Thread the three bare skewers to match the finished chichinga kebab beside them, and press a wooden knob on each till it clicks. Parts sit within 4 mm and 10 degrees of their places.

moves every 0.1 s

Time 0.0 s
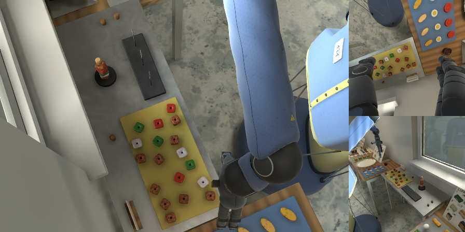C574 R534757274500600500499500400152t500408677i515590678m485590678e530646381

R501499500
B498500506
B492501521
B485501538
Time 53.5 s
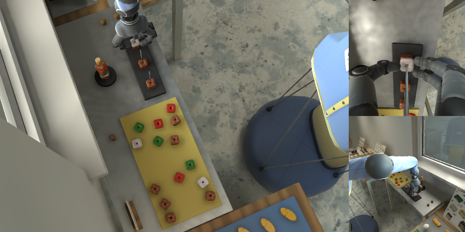C574 R463825414500600500593500536028t500474658i515525660m485524659e525695490

hold
hold
R501499499t500502500
Rt500501500i500499500m500499500
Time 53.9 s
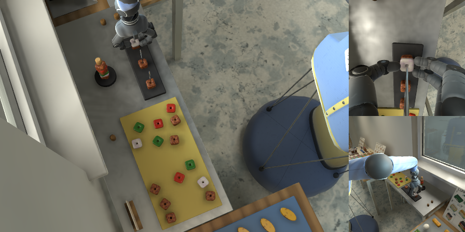C574 R463826414500600500593500536028t500474658i515525660m485524659e525695490

Rt500499500i500501500m500501500
Rt500498500i500502500m500502500
Rt500496500i500504500m500504500
Rt500495500i500505500m500505500
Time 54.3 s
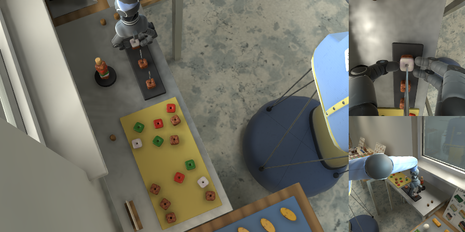C574 R463826414500600500593500536034t500471659i515527660m485526660e525695490

hold
Rt500498500i500502500m500503500
hold
hold
R501496500
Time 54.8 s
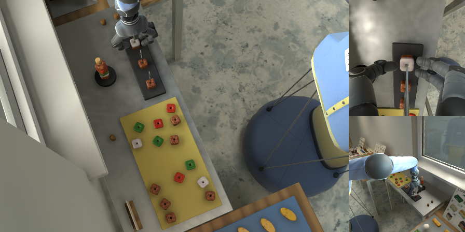C574 R463826414500600500593500536040t500468659i515530660m485530660e525695490

R501487500
R501475499
R501459499e507481500
R502449499e509475499
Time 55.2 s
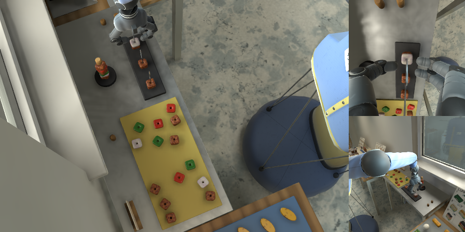C574 R463816414500600500593501536040t500468659i515530660m485530660e528690491

R502447496500502500500
R503453492501504500500
R504462484501509499500
R506470476500515499500
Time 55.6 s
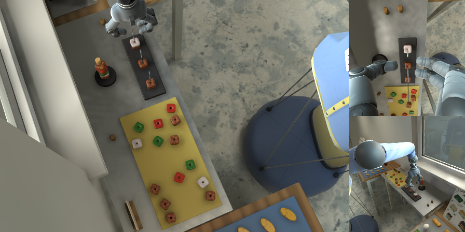C574 R463796411499600500596501530040t500468659i515530660m485530660e531681490

R507480474500518499500e493492486
R507487474500519500500e492495485
R507493475500519500500e491499486
R508497475500519500500e490503487
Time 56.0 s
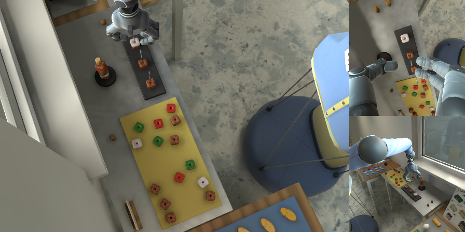C574 R466791400499600500600501502040t500468659i515530660m485530660e528678485

R507498475500519500500e491498485
R507500476500519500500e493490481
R507501475500519500500e493491482
R507502475499519500500e491500485
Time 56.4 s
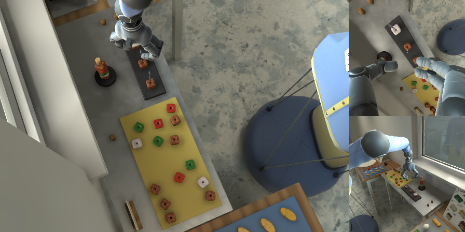C574 R469791390500600501596501473040t500468659i515530660m485530660e525674476

R507503476499519500500
R507504476499519500500
R507505476500519500500
R507505476500519500500
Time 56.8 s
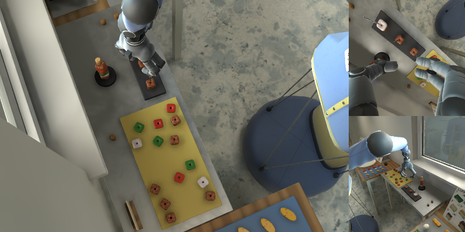C574 R472794378500600500583500444040t500468659i515530660m485530660e521677470

R507506475500519500500
R507506476499519500500e490508485
R507507477499519500500e491507486
R507508477500519501500
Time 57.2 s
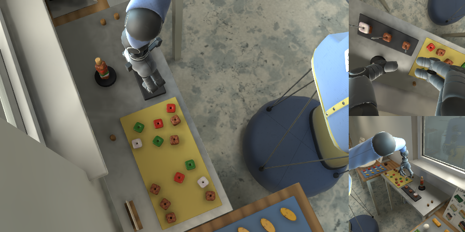C574 R474797368500600500563500423040t500468659i515530660m485530660e516679463

R507508476500519501500
R507508476499519500500
R507508477499519500500e492505484
R506509478500519500500e494495478
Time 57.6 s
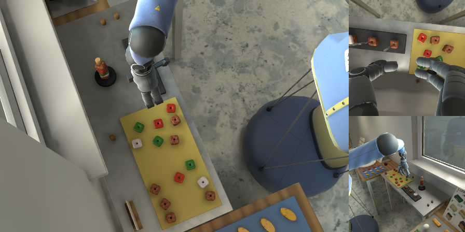C574 R476801359500600500539500408040t500468659i515530660m485530660e512682456

R507508477500519500500e494497478
R507509477499519500500e492507482
R506510477499519501500
R506510478500519501500
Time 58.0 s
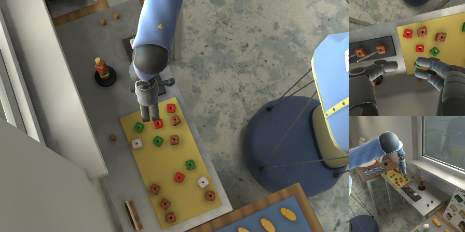C574 R479806349500600500511500401040t500468659i515530660m485530660e509682447

R507510478500519500500
R507510478499519500500
R507511478499519500500
R506511478500519500500e492513482
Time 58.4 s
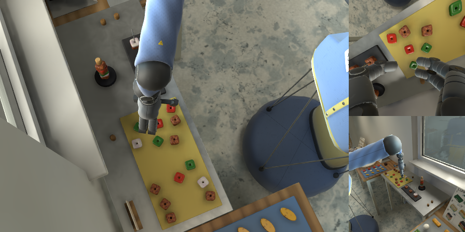C574 R481810341500600500485500401040t500468659i515530660m485530660e505688440

R506512478500519500500e492514480
R506512477500519501500e492516481
R508516474499519501500e492518479
R509519470499518501500
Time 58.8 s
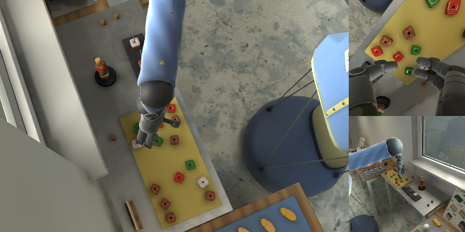C574 R484818330500600500455500411040t500468659i515530660m485530660e502694430

R508519472500512500500
R506516479500506500500
R504509488
hold
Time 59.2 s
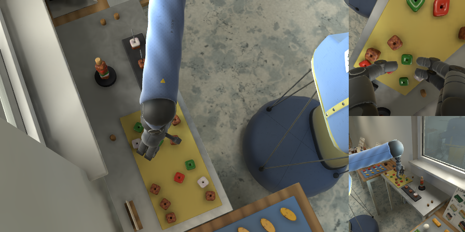C574 R485824323500600501447501415040t500468659i515530660m485530660e500700422

hold
R501499499
hold
R501499499
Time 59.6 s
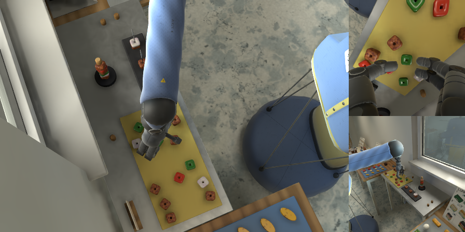C574 R485824322500600500447500415040t500468659i515530660m485530660e500700422

R501498500500497500500
R501498500500490500500
R501499500500484500500
R500499499500482500500e501494497
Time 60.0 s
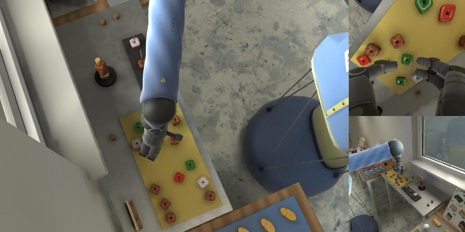C574 R485824323500600500462500407040t500468659i515530660m485530660e500699422

R500499499500481500500
R501499499500482500500
R501499500500482500500
R500499500500482501500
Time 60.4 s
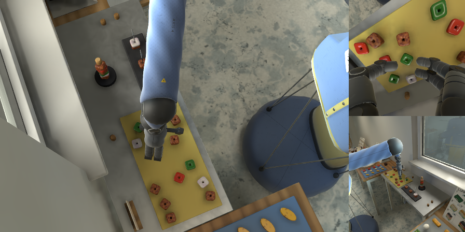C574 R485824323500600500489500401040t500468659i515530660m485530660e501697421

R500498500500482501500
R501498499501482500500e501494496
R501498499501482500500
R501499499500482500500
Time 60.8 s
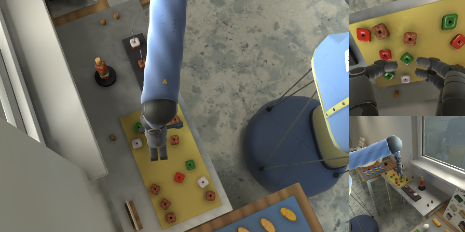C574 R485823323500600500516500401040t500468659i515530660m485530660e501694420

R500500500500482500500
R500499500500482500500e502493497
R501498500500482500500
R501498499500482500500
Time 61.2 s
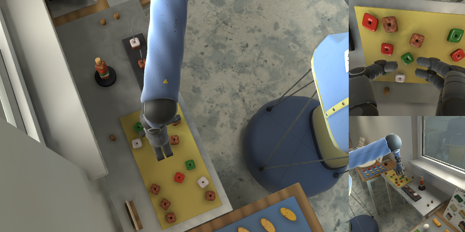C574 R485824323500600500539500408040t500468659i515530660m485530660e502691419

R501499500500482500500
R500499500500482500500
R500499500500486500500
hold
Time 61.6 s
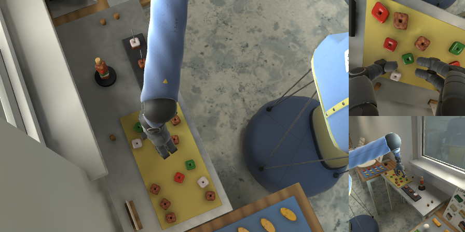C574 R484824323500600500561500421040t500468659i515530660m485530660e503689418

hold
hold
R502507499
R502516498500499500500
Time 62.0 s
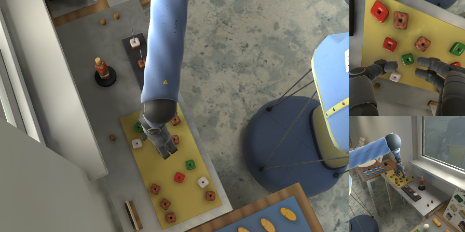C574 R485826323500600500561500421040t500468659i515530660m485530660e502690418

R501521498
R501519499e496513494
R501513499
R502507499
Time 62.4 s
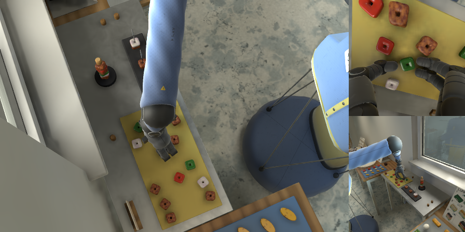C574 R484833322500600500562500422040t500468659i515530660m485530660e501695416

R502503500
hold
Ri500501501m500501501
hold
Rt500506501i500497501m500497501
Rt500506500i500496500m500496500
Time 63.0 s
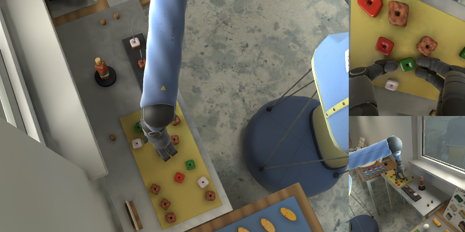C574 R485833323500600499562499422039t500469659i515530660m485530660e501695416

Ri500495500m500495500
R501502500t500503500i500495500m500495500
Ri500495500m500495500
Rt500502500m500495500
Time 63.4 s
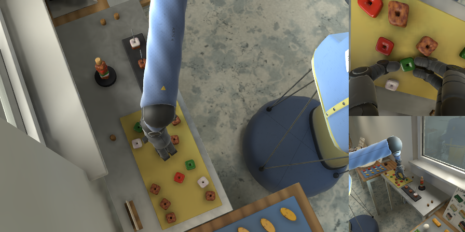C574 R485833323500600500562500422029t500473658i515525660m485525660e501695416

Rt500498500i500495500m500495500
Rt500499500i500500501m500501500
Rt500501499i500499500m500500499
Rt500503499
Rt500503499i500498500m500498500
hold
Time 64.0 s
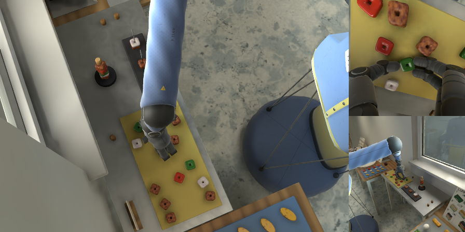C574 R485834322500600499562499422028t500474658i515524659m485523659e501695416

R501500500
R501495500
R501488501
R501477502t500502500
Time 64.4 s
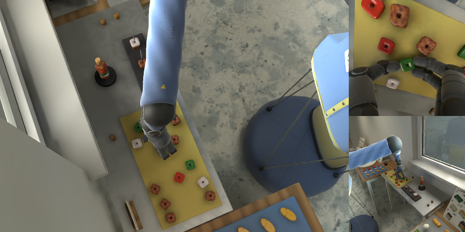C574 R485831323500600500562500422027t500474658i515523660m485523660e501694417

R500469505501499501500
R497462516501496500500e509474516
R494460528501492500500e512471528
R491461538500488500500e514472537
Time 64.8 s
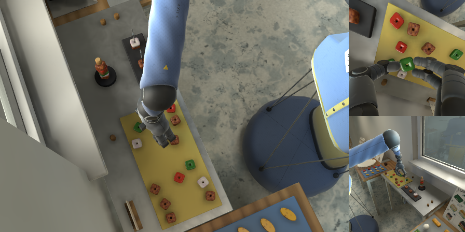C574 R482815332499600500568501427027t500474658i515523660m485523660e505683425

R490464543500485500500t500503499i500497499m500498499e515475539
R489467545501484499500e516477539
R489470546501483499500m500497499e517480538
R489472548501483500500e519481538
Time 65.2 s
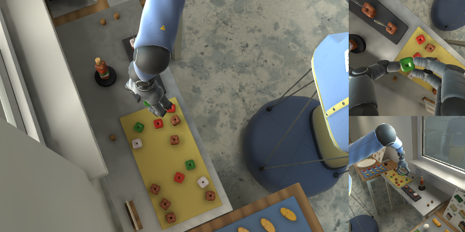C574 R478803349500600499582500443026t500474658i515523660m485522660e512672443

R489474549501483500500i500497499e519483538
R489476549501484500500e519486536
R489477550501484500500e520487535
R489478551501483500500e518499539
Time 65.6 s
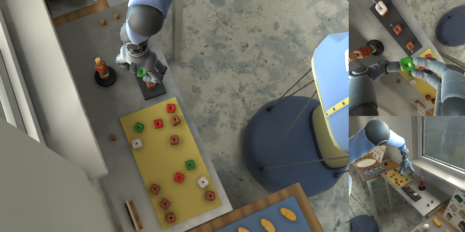C574 R472792374499600499595500469026t500474658i515523660m485522660e521665460

R488479552501483500500e516507541
R488483552501484499500
R488484552501484500500
R488485551501485500500
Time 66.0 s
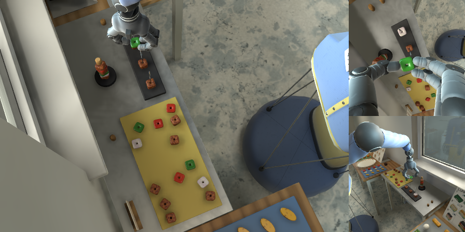C574 R466785396500600499600500493026t500474658i515523660m485522660e530666477

R489488550502487500500e517498524
R492492540502492500500e513498517
R494495529501496500500e508501512
R496497516
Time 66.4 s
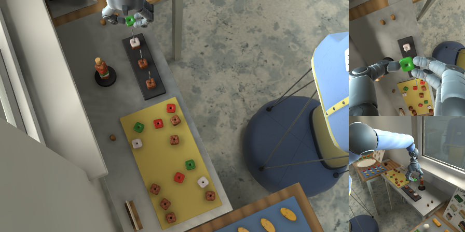C574 R463783412500600499600500504026t500474658i515523660m485522660e536665486

R498499509t500502500m500499500
hold
R501498500
Ri500498499
hold
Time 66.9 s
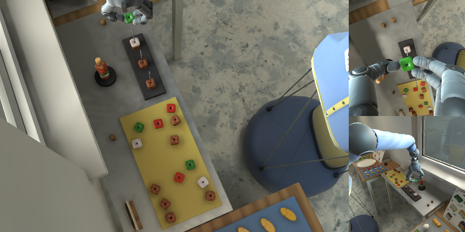C574 R462783414500600500600500504026t500474659i515523660m485522660e537665487

R502500499
R502509498501501500500
R502519498500502500500
R502530498
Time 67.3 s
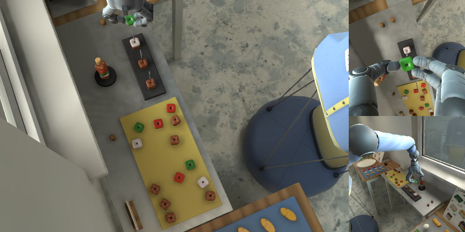C574 R463787413500600500600500502026t500474659i515523660m485522660e535668487

R501535499e488532508
R502528499e489531508
R502517500t500503499e494518505
R502510499500500501500
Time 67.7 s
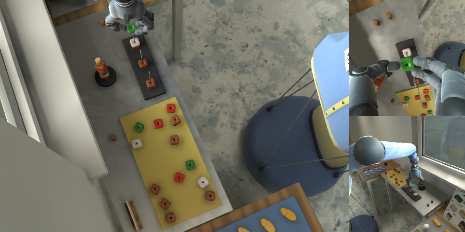C574 R462799413501600500600499502026t500474659i515523660m485522660e532677489

R502511499
R501520499
R501531499e490527503
R501538500e489536505
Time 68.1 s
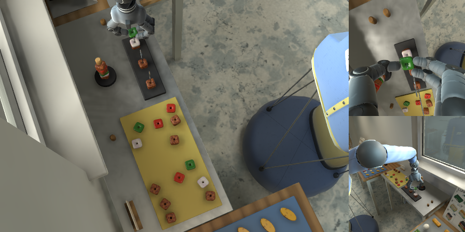C574 R463808413500600500600500502025t500475659i515523660m485521660e529683489

R501538500i500497499m500498499e491533505
R501529499t500503498
R501518499
R501508499
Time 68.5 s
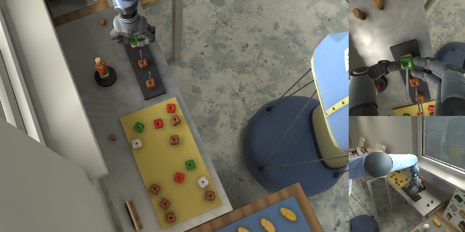C574 R462822413500600500600500502024t500475659i515522660m485521659e526693490

Rt500502499m500499500
hold
Rt500503499
R501500499t500502499
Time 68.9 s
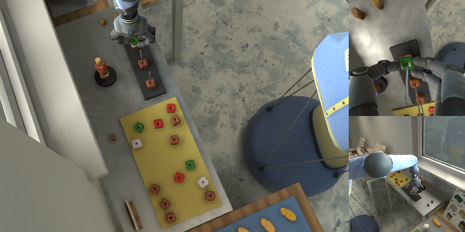C574 R462822413500600500600500502024t500475658i515523660m485521659e526693490

Rt500501500i500499500
Rt500499500i500501500m500501500
Rt500497500i500502500m500503500
Rt500496500i500503500m500504500
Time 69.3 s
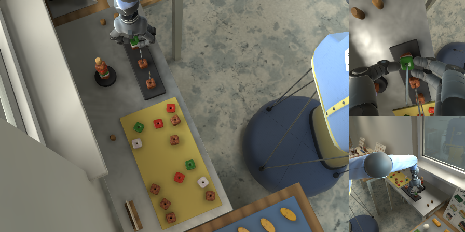C574 R462823413500600500600500502026t500474658i515524660m485522660e526693490

Rt500495501i500504500m500505500
Rt500495500i500506500m500507500
hold
hold
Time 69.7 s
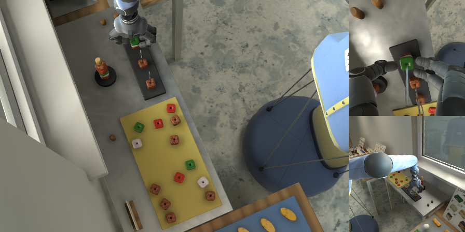C574 R462823413500600500600500502037t500469659i515529660m485527660e526693490

Rm500502500
R501496499
R501487499
R501475500
